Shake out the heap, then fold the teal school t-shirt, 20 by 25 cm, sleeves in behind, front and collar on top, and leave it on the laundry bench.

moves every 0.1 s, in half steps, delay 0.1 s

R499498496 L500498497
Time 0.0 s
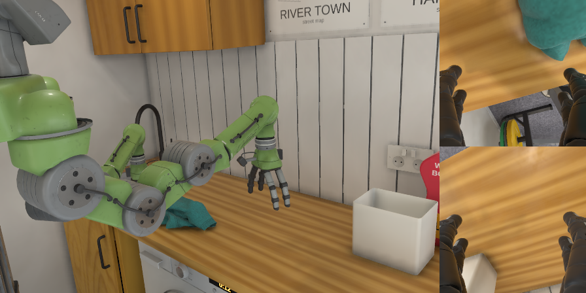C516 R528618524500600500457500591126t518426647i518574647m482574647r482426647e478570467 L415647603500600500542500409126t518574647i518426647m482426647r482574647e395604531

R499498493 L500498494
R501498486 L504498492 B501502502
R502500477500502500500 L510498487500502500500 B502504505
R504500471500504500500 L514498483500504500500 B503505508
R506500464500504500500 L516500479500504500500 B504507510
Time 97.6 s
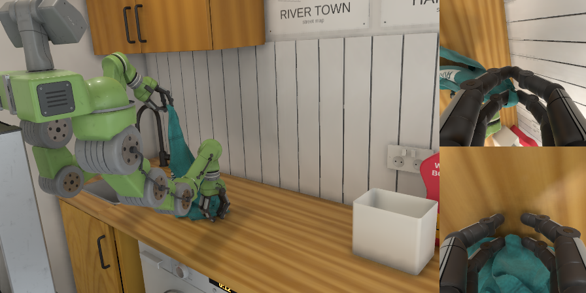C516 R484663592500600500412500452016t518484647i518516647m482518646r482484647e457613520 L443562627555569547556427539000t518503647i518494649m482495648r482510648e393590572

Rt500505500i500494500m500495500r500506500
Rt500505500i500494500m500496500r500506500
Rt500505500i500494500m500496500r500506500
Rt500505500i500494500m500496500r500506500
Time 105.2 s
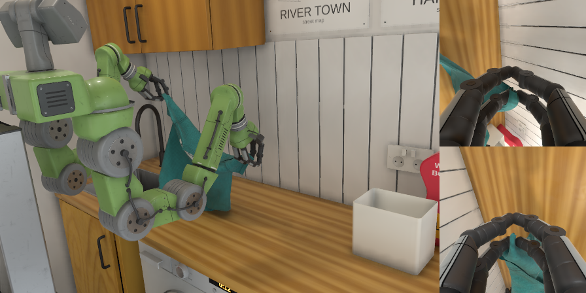C516 R522595553531585543433551447000t518496647i518506648m482510647r482494648e470602494 L440552630558565550547424545000t518503647i518494649m482495648r482510648e390583575

R521412469513494484500 L493490501500498497500
R519412473513496484500 L493492501499498496500
R518410477513496484500 L493492501499498496500
R514408480511496485500 L496492501
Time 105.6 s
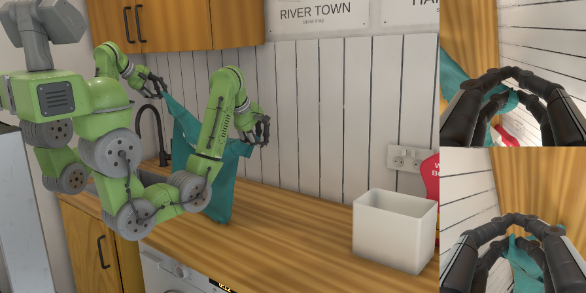C516 R527576548538577552440563450000t518496647i518506648m482510647r482494648e474594492 L439550631559563550544423546000t518503647i518494649m482495648r482510648e389582576

R513406481510496484500 L496492501499496498500
R510408484510498484500 L494492500497496497500
R507410486511498485500 L496492498499496496500
R504424489508498488500 L496494498
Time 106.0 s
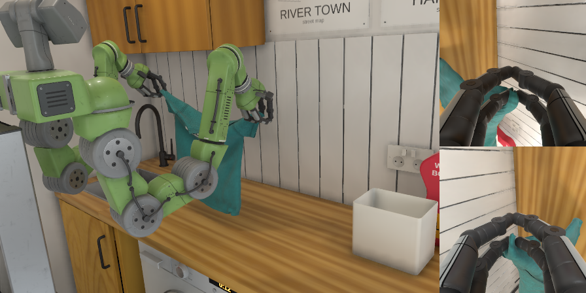C516 R530557545544568558449572454000t518496647i518506648m482510647r482494649e479584492 L438548632559563551542423548000t518503647i518494649m482495648r482510648e389581576

R501446492505498490500 L496494498499498498500
R499470496r500540472 L497496497499500498500
hold
R499496498502500499500
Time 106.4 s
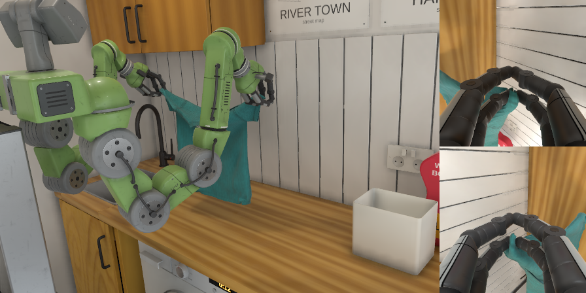C516 R531547544547564561453576455000t518496647i518506648m482510647r482494649e481580492 L438548632559563551540422548000t518503647i518494649m482495648r482510648e389581577

hold
hold
R497500497
hold
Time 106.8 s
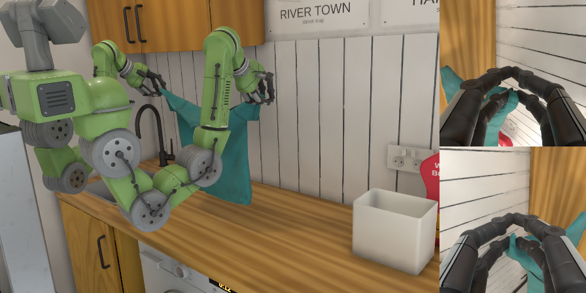C516 R531547544547564561454577456000t518496647i518506648m482510647r482494649e481580492 L438548632559562551540422548000t518503647i518494649m482495648r482510648e389581577

hold
hold
hold
hold
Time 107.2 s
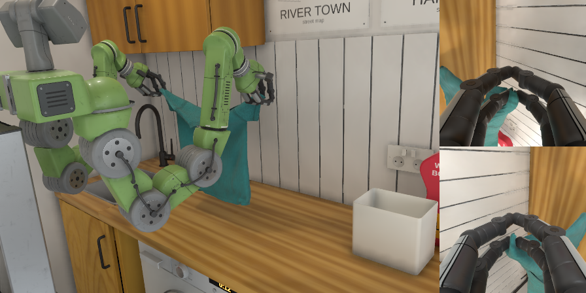C516 R531547544547564561453577456000t518496647i518506648m482510647r482494649e481580492 L438548632559562551540422548000t518503647i518494649m482495648r482510648e389581577

hold
hold
hold
hold
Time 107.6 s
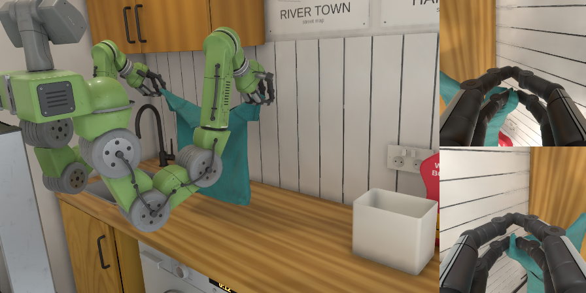C516 R531547544547564561453577456000t518496647i518506648m482510647r482494649e481580492 L438548632559562551540422548000t518503647i518494649m482495648r482510648e389581577

hold
hold
hold
hold
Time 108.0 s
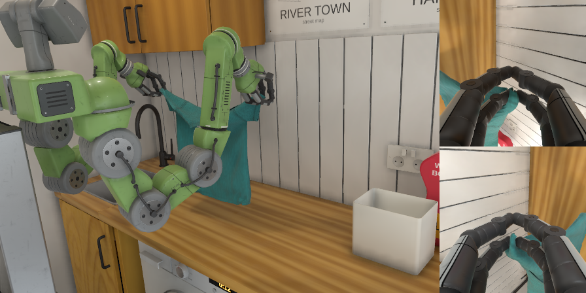C516 R531547544547564561453577456000t518496647i518506648m482510647r482494649e481580492 L438548632559562551540422548000t518503647i518494649m482495648r482510648e389581577

hold
hold
hold
hold
